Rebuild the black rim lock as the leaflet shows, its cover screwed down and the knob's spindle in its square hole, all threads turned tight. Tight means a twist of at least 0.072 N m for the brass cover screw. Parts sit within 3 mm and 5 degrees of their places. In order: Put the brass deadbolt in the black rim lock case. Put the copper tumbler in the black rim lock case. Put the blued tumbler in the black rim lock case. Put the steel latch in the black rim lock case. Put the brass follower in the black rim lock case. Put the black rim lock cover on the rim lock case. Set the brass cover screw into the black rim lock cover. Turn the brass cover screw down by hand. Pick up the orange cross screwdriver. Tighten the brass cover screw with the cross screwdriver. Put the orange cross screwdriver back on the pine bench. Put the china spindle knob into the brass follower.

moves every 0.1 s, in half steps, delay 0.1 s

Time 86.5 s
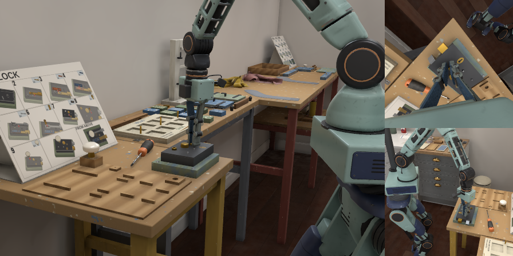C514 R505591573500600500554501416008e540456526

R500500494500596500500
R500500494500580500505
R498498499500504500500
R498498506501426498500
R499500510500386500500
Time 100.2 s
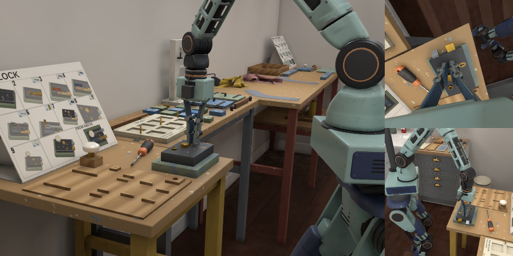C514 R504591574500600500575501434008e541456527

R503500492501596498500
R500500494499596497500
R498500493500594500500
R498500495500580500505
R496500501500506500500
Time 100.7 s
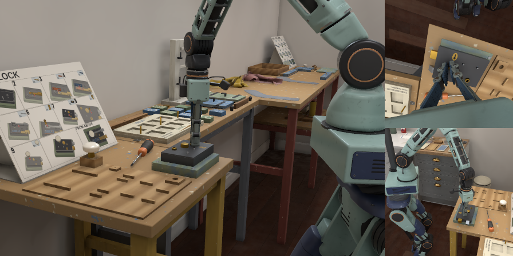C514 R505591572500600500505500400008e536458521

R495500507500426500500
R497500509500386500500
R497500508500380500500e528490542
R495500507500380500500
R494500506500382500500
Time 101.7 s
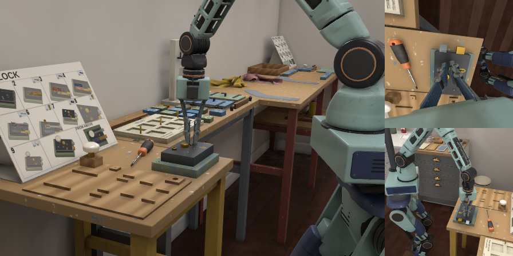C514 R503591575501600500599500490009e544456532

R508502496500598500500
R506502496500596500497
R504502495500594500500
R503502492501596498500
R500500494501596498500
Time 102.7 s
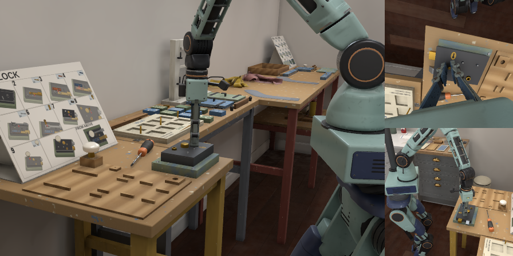C514 R505591573500600500523500403013e537457522

R497500509500380500500
R494500506500380500500
R494500506500380500500
R494500504500382500500
R493502502499398502495
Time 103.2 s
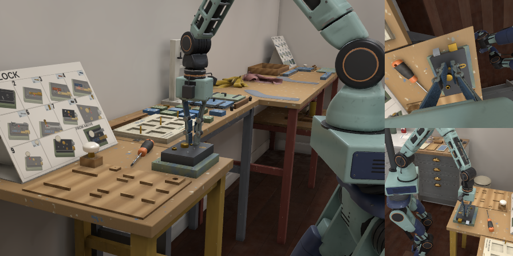C514 R504591574501600501595500469013e542456529

R497502501499472502500
R504502499500550500500
R507500498501588498500
R508500496500598500500e485502478
R506500496500596500497
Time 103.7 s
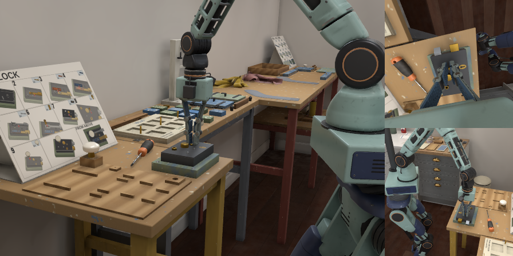C514 R504591574500600500590500456008e542456529

R504500495500596500500
R502500494501594498500
R500500494500594500500
R498500493500596500500
R498500495500580500505
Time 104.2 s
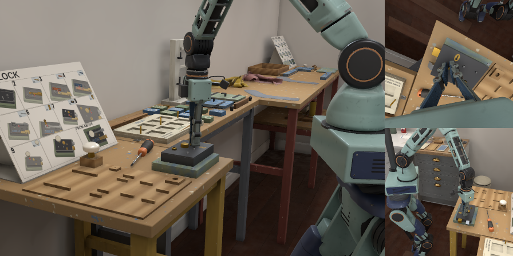C514 R505591573500600500513500401008e536457521

R497500501500506500500
R500500506500426500500
R499500508500386500500
R497500508500380500500
R494500506500382500500
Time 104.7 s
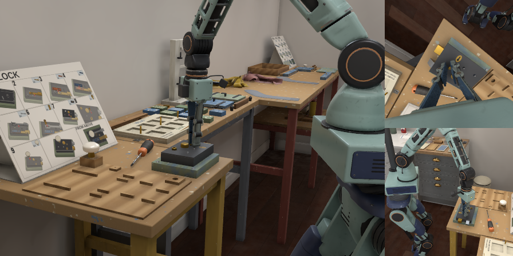C514 R505591574500600500554500416013e538457523

R494500506500382500500e526496539
R494502504498380499500
R495502502498396499495
R498502499500470500500
R503502497500550500500
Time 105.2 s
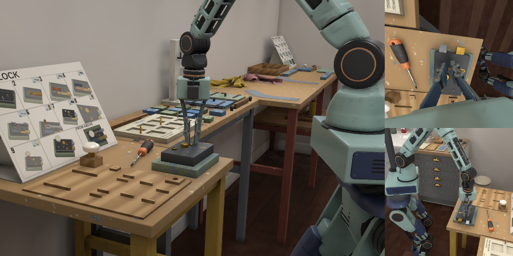C514 R503591575500600500600500500009e544456533

R508502496500590500500
R506502496500598500500
R504502495500598500497
R502502494500596500500
R500502494500594500500
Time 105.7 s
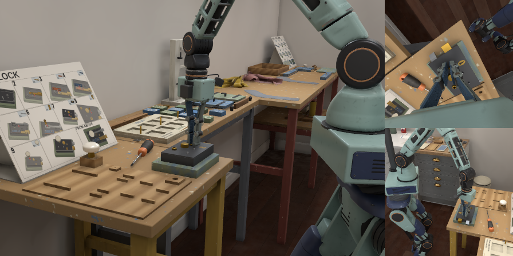C514 R505591574500600500568500427008e541456527

R500502494501594498500
R498500493501596498500
R496500494500590500505
R495498496500556500500
R498494499500520500500
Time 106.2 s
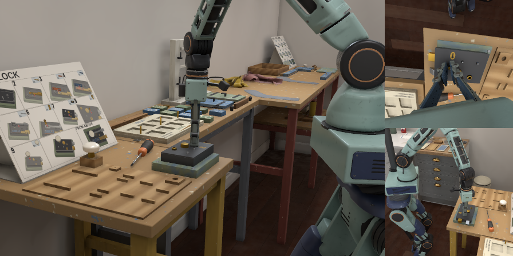C514 R505591572500600500489500401013e535459518

hold
hold
hold
R501498504500450500500
R502498507500400500500
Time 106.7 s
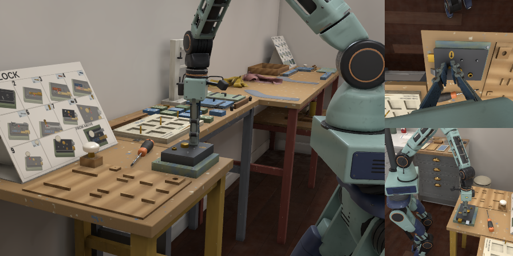C514 R505590572500600500492500400013e535458518

R500498511500382500500e530486540
R497500509500382500500
R494500506500382500500
R494504504500382500500
R492504504500380500500
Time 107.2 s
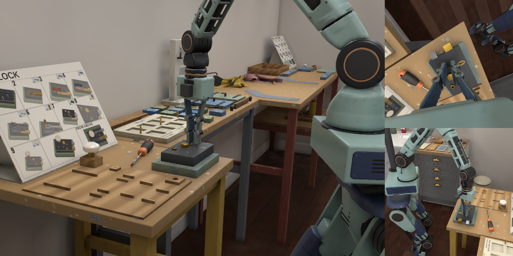C514 R504590574501600501585500448013e541456527

R495504502498396499495
R497502501498470499500
R504502499499550502500
R510500497500590500500
R508500496500598500500
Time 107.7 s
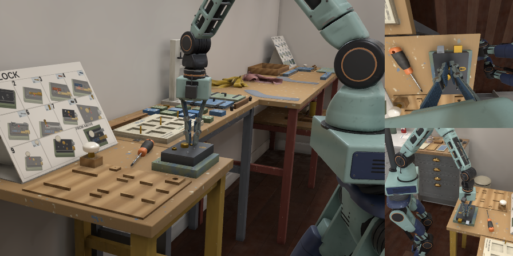C514 R504591574500600500593500464008e543456530

R506500496501596498497
R505500493501596498506
R504500495500596500500
R502500494500596500500
R500500494500594500500
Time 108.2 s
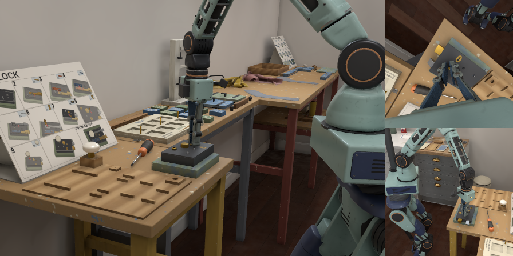C514 R505591573500600500538500408009e538457523

R498500495501580498510
R499496502500506500505
R500494506500426500500e522488527
R501494509500390500500
R497498508500380500500
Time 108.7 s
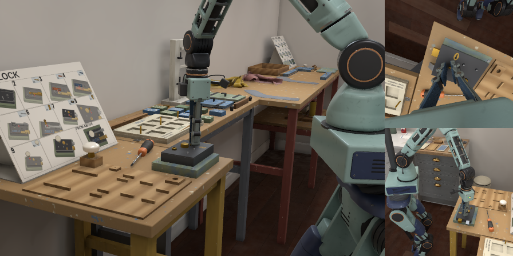C514 R505590573500600500534500406014e537457521

R494502506500380500500
R494504506500380500500
R494504504500382500500
R495504502500394500494
R498502499500470500500
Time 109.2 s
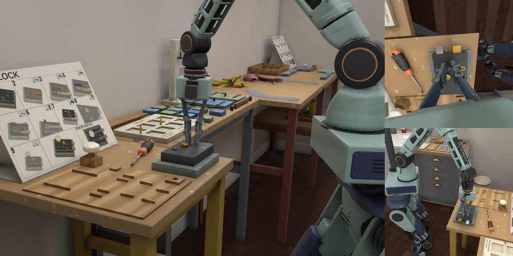C514 R503591575500600501599500489014e543456530

R503500497498552499500
R510500497498590499500
R508500496500598500500
R506500496500596500500
R504500495500596500500
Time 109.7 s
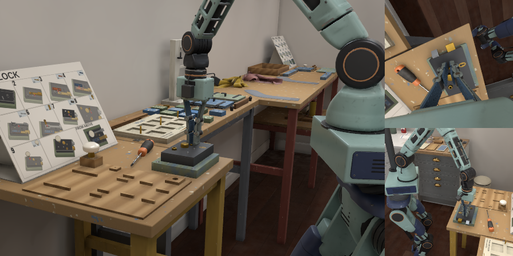C514 R504591574500600500575500434009e540456527

R504500495501596498500
R502500494501596498500e482506472
R500500494500596500500
R499500496500590500504
R499496497501554498500
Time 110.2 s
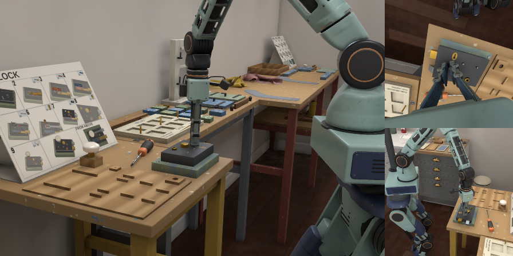C514 R505591572500600500496500400009e536458519

R498492499501520498500
hold
hold
hold
R500482500
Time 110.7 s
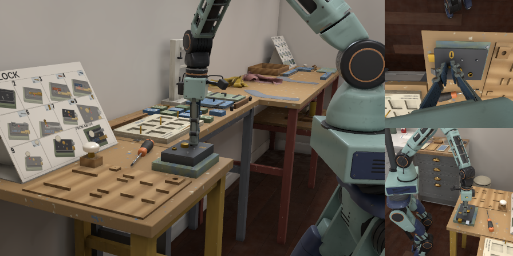C514 R505590572501600500487500401013e535458518

R502464501
R502456501
R500460500
R500474500
hold
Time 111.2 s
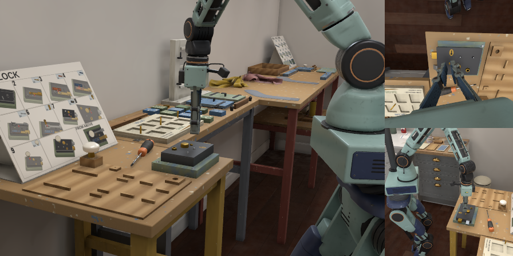C514 R505580572500600500487500401013e539454515

R500500500
hold
hold
B499498500
B498494500
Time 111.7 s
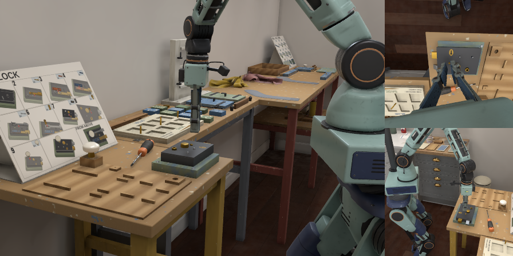C514 R505580572501600500487500401013e540454515

B496489500
B494484500
B492480500
B491477500
B489473500
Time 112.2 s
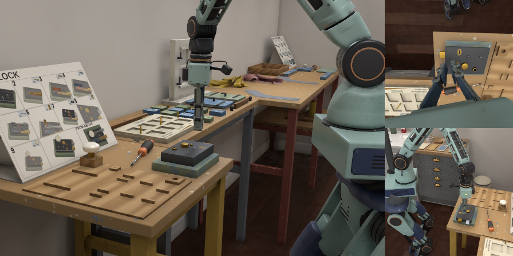C514 R508580580501600500487500401013e542454521

B488470500
B487467500
B487466500
B486464500
B485463500
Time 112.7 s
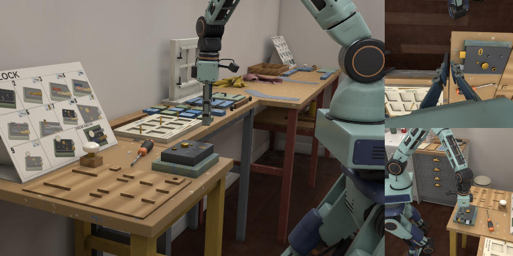C514 R515580597501600500487500401013e548454538

B485462499
B485462499
B485462500
B486464500
B487467500
